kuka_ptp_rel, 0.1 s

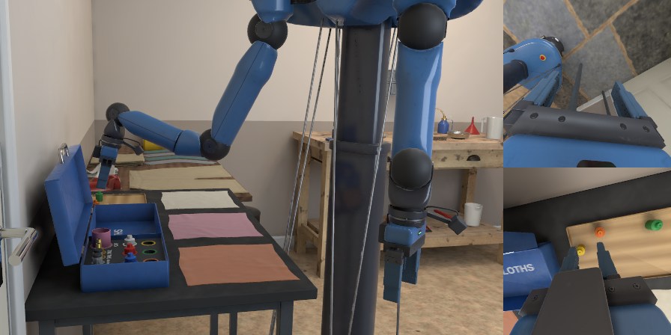R joints 69 19 92 7 -98 -24, 289 -682 101, 19 -16 -97, -68 -74 -1, 36. L joints 17 3 108 0 -111 -106, 430 320 72, 0 0 -100, 100 0 0, 94. Torso joints 731. Base. Camera 1352 588 455, -82 -54 -18, -56 83 3

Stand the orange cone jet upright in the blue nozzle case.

R: PTP_REL {A1 0.48, A2 1.49, A3 -4.12, A4 0.08, A5 2.56, A6 -0.77}
